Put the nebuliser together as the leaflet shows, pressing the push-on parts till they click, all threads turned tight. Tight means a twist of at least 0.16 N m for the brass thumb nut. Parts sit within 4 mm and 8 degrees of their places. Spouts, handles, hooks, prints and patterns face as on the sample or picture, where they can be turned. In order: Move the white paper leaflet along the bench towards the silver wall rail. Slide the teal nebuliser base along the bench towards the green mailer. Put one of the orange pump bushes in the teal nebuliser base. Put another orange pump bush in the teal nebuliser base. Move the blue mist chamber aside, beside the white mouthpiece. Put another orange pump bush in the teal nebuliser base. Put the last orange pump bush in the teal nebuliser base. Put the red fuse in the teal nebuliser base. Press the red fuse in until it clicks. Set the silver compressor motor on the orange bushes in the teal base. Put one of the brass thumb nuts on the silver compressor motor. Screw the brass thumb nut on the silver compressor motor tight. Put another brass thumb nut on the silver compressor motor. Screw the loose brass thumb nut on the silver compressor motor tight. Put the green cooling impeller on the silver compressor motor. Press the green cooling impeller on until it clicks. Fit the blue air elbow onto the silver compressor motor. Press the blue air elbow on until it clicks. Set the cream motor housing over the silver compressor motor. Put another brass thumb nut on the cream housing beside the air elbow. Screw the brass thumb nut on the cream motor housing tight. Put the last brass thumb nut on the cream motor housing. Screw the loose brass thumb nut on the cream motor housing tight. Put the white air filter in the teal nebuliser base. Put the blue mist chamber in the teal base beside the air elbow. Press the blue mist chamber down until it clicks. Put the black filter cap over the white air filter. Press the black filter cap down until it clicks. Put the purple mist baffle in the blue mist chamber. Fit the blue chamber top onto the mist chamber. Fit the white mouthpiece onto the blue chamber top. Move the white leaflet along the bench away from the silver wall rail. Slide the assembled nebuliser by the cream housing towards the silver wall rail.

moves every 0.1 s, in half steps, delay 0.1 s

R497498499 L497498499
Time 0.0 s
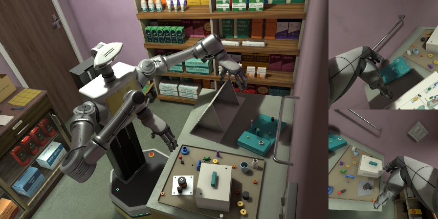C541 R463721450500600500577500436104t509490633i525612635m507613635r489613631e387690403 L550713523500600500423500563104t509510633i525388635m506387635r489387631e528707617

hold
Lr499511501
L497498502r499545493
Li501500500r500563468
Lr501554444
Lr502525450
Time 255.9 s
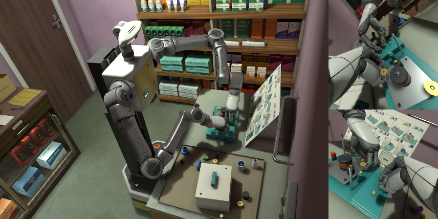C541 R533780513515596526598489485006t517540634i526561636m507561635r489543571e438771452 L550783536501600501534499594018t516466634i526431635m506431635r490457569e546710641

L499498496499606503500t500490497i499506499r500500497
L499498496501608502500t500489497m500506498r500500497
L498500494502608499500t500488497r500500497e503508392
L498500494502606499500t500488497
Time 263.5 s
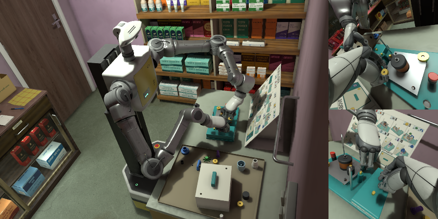C541 R533780513515596526598489485006t517540635i526561636m507561635r489543571e438771452 L550783536501600499586500551017t516466634i526432635m506433634r490456566e548714628

L496498495500602500500t500492498i499504499m500503499
Rm501514507 L497498497502566499500t500497499i500501500m500501500r500500501
Lt500499500i500499500m500498500r500500502
Lt500500499i500498500
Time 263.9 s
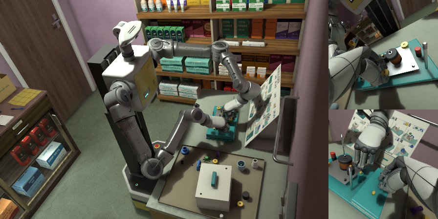C541 R533780513515595526598489485006t517540635i526561636m507561635r489543571e438771452 L550783535500600499600500498018t516468634i525433635m506435635r490456564e548715611

Lm500497500
Lt500500499i500498500m500498500
Li500498500m500498500
L500500500501492502500i500499500
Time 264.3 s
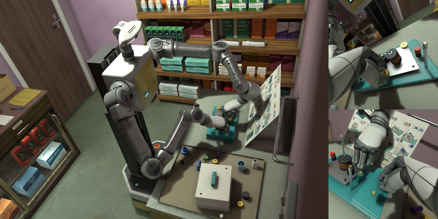C541 R533780513515595526598489485006t517540634i526561636m507562635r489543571e438771452 L549783535500600500600500497023t515470634i525430635m506431635r490456566e548715610

L500502500500458500500t500501500i500499500m500498500e503498537
Rt500498500m500513507 L501502502500420500500
L502500506500400500500
L500500506501394502500e495490606
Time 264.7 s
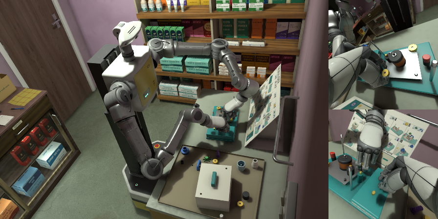C541 R533780513515595526598489485006t517540634i526561636m507562635r489543571e438771452 L549783535501600500594499533025t515471634i525429635m506429635r490456566e548714617

L500500504498392501500i500499500m500498500r500500502
Rm500514507 L501502502498394501500t500501500i500498500r500500503
L501502502498398501500r500500504
L498500501498406501500r500500504e483512564
